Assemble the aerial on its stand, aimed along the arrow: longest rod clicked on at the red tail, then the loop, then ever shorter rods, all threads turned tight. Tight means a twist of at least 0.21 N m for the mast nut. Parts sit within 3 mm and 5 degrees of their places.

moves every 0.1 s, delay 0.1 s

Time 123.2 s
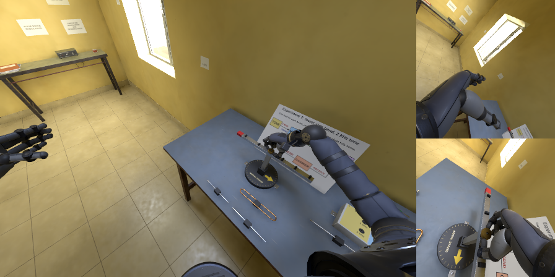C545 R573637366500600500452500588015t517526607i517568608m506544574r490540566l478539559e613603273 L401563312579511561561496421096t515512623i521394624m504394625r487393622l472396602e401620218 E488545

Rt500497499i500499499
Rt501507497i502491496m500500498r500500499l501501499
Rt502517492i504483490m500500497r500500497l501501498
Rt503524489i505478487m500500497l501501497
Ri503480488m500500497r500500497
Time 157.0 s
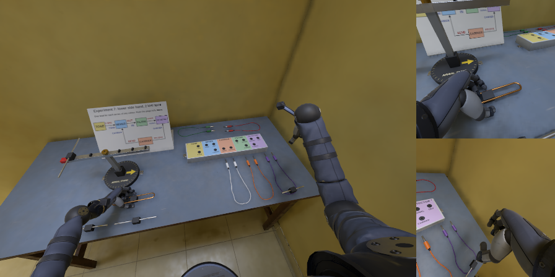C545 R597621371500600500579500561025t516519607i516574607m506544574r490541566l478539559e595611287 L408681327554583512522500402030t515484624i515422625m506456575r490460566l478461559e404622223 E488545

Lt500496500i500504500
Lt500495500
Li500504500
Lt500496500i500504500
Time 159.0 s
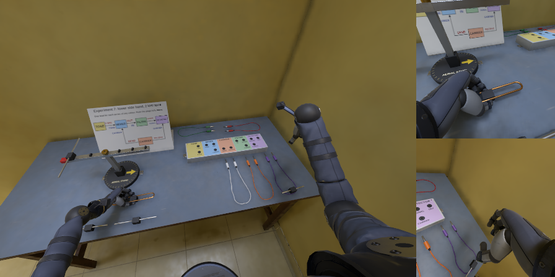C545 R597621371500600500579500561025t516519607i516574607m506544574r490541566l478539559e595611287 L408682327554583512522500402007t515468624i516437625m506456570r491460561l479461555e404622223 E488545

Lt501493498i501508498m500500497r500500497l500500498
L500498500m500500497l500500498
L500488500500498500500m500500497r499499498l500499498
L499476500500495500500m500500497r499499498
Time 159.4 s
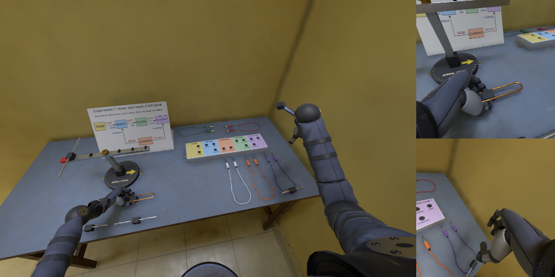C545 R597621371500600500579500561025t516519607i516574607m506544574r490541566l478539559e595611286 L409681327554583512522500402008t515469624i516436625m506456567r491460558l479461553e404622223 E488545

L496469500500490499500
L494465501500484499500m500499498r500499499l500499499
L491460503500481499500
L487455505500481499500t501491498i501510497m500499499r500499499l500499499
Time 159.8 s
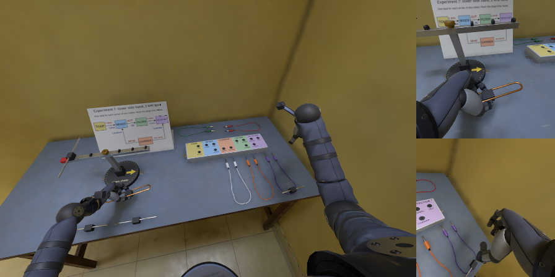C545 R597621371500600500579500561025t516519607i516574607m506544574r490541566l478539559e595611287 L406666328551583522540500408008t515469624i516436625m506456564r490459557l478459552e403622217 E488545

L484452507500481499500t501488497i501512496r500499499l500499499e510506503
L482452509499481499500t501486496i502514496e510506511
L480454511499481499500t502484495i503516495r500499499
L478456512500482500500t502482494i503517494
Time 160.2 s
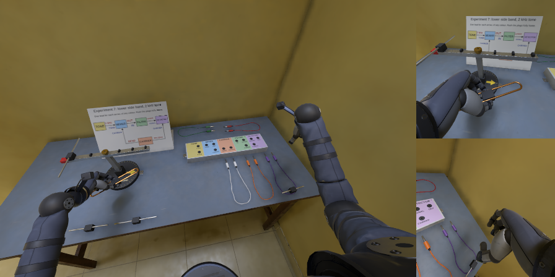C545 R597621371500600500579500561025t516519607i516574607m506544574r490541566l478539559e595611287 L398645332543583536565499424008t515469624i515437625m507455563r490458556l478458551e407624217 E488545

L478460514500482500500t502480493i503519493
L478465515500481500500t501484495i502516494
L477472516499481500500t501486496i502514495
L477477517499481500500t501493498i501508498m500500499
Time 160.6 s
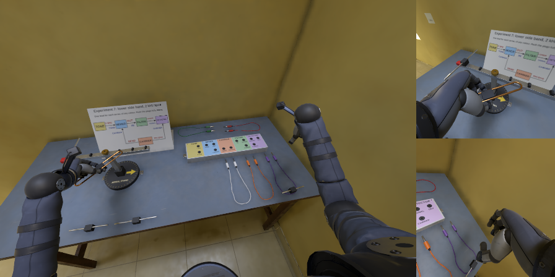C545 R597621371500600500579500561025t516519607i516574607m506544574r490541566l478539559e595611287 L386627339530583547586498449008t515469624i515437625m507455563r490457556l478458551e408624233 E488545

L479484517500482501500
L480490517500482501500
L480496518499481501500t501490497i502511497
L481501518499481501500t501491498i502510497
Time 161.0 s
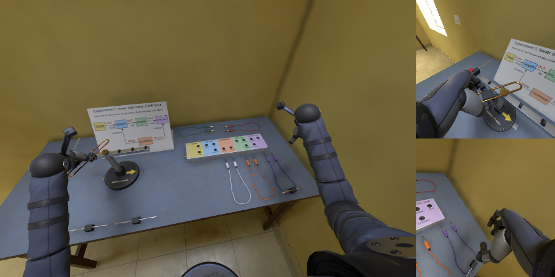C545 R597621371500600500579500561025t516519607i516574607m506544574r490541566l478539559e595611287 L377622346517583553596499472009t516469624i515436625m507455562r490457555l478458551e410623243 E488545

L483506518499481501500
L484509518499481501500t501489497i502512496
L485509516499482501500t501486496i502513496
L487509514499483501500t501484495i502515495
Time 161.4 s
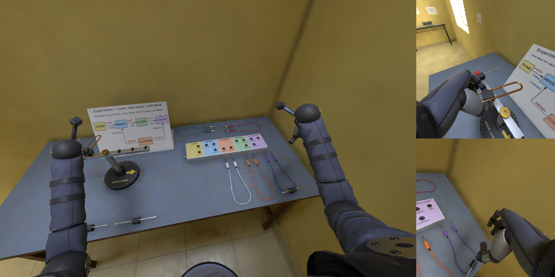C545 R597621371500600500579500561025t516519607i516574607m506544574r490541566l478539559e595611286 L369625354500584554600499501009t515470624i516437625m507455562r490457555l478458551e415620256 E488545

L491507510499487501500t501482494i502517494
L495504506500491501500t502480493i503519493
L497501503500495501500t502487496i502513496
L499500501500498501500t501492498i501508498
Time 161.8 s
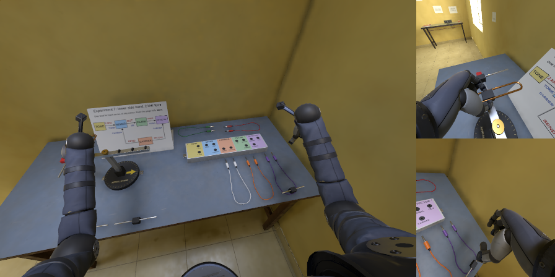C545 R597621371500600500579500561025t516519607i516574607m506544574r490541566l478539559e595611286 L365628358490585552598500518008t515469624i516437625m507455562r490457556l478458551e418616264 E488545

L500500500500499500500
hold
Lt501492498
hold
hold
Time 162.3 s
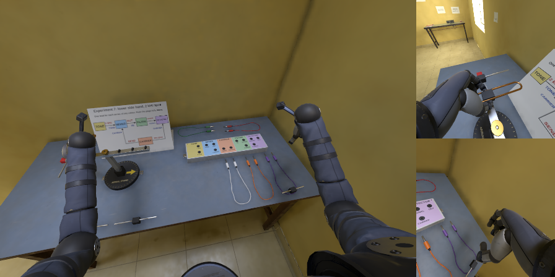C545 R597621371500600500579500561025t516519607i516574607m506544574r490541566l478539559e595611286 L365628358489585552598501520009t515469624i515437625m507455562r490457555l478458551e418616265 E488545

L500503499500500501500
L500507499500500502500
L500508500
L500508500
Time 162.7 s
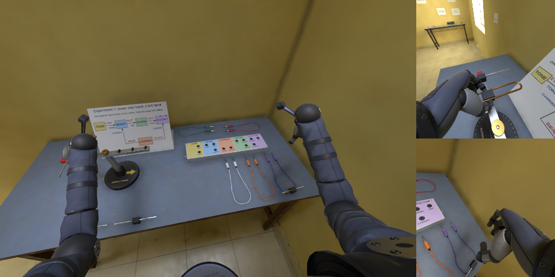C545 R597621371500600500579500561025t516519607i516574607m506544574r490541566l478539559e595611287 L365630358487584552598502520009t516469624i515437625m507455562r490457555l478458551e418616265 E488545

L500508500
L500507500e497501497
L500504500
hold
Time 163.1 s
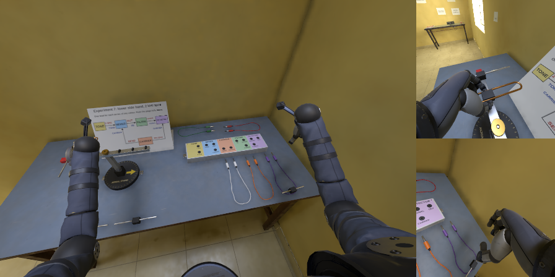C545 R597621371499600500579500561025t516519607i516574607m506544574r490541566l478539559e595611286 L365633358487584552598502520009t516469624i515437625m507455562r490457555l478458551e418617264 E488545

hold
Lt500494499i501506499
Lt500498500i500502500
Lt500501500i500499500
Lt500502500i500498500
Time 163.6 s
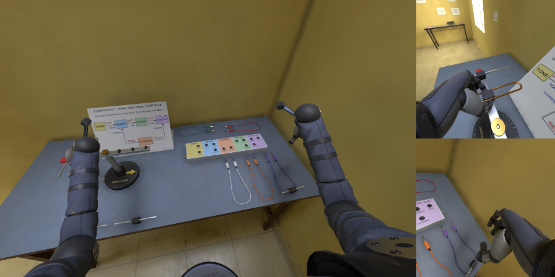C545 R597621371499600500579500561025t516519607i516574607m506544574r490541566l478539559e595611287 L365633358487584552598502520010t515470624i515436625m507455562r490457555l478458551e418617263 E488545

Lt500503500i500497500
Lt500504500i500496500
Lt500507500i500494500m500501505r500500503l500502504
Lm500502507r500501504l500501503
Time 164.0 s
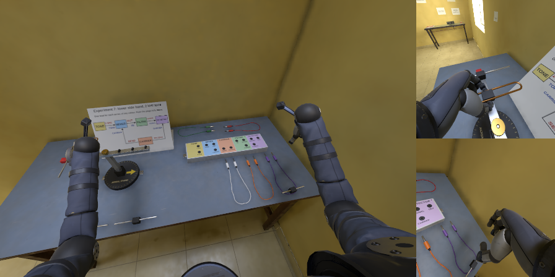C545 R597621371500600500579500561025t516519607i516574607m506544574r490541566l478539559e595611287 L365633358487584552598502520014t515473624i515433625m507455562r490457555l478458551e418617263 E488545

Lm500502508r500502507l501502506
Lt500502500i500498500m500500507r500501503
Lm500500505r500500502l500500503
Lr500500502l500500502
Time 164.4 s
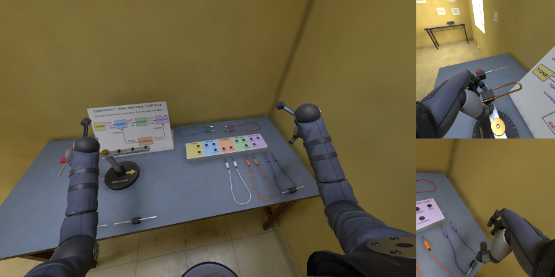C545 R597621371500600500579500561025t516519607i516574607m506544574r490541566l478539559e595611287 L365633358487584552598502520021t515479624i515428625m507457571r490459562l479460556e418617263 E488545

Lm500500502l500500502
Ll501501502
L500498500499500500500r500500502
L500492500497500499500r500500502
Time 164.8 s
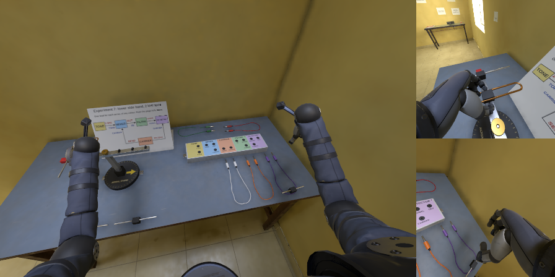C545 R597621371500600500579500561025t516519607i516574607m506544574r490541566l478539559e595611287 L365633358487584552598502520022t515479624i515427625m507457574r490459563l478461559e418617263 E488545

L499485501494499498500
L498482501491498497500r500501501
L499485502488498497500t500496500i500504500
L499489502488498496500t500495500i500505500
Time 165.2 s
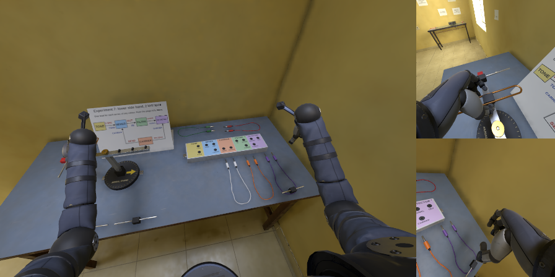C545 R597621371500600500579500561025t516519607i516574607m506544574r490541566l478539559e595611287 L364628358489589544598501521022t515479624i515427625m507457574r490459565l479461559e417613269 E488545

L499493502489498496500i500505500
L499497501493499498500t500496500i500505500
L499500500t500497500i500505500
Lt500497500i500505500
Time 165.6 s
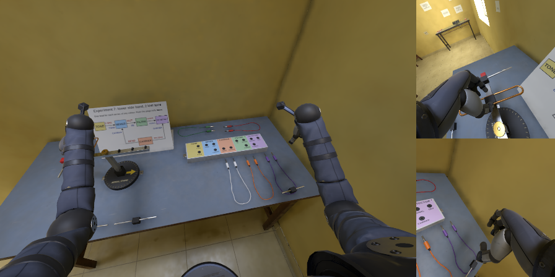C545 R597621371500600500579500561025t516519607i516574607m506544574r490541566l478539559e595611286 L364625358493595530597500523015t515474624i515432626m507457574r490460566l479461559e415606276 E488545

L500501499t500496500i500505500
Lt500496500i501506500
L500501500t500496500i501506500
Lt500496500i501506500
